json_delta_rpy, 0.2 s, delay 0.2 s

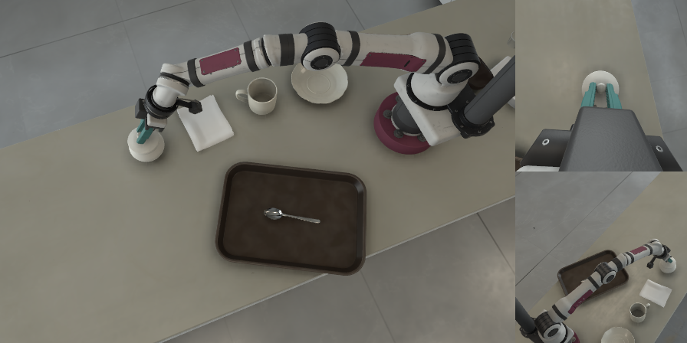R 663 -182 95, 48 -13 -87, -27 -96 0, 19. Camera 563 330 967, -14 -34 -93, -93 37 0

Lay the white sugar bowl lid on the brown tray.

{"arm": {"position": {"x": -1.3, "y": 4.9, "z": 18.8}, "grip": 0.13}}
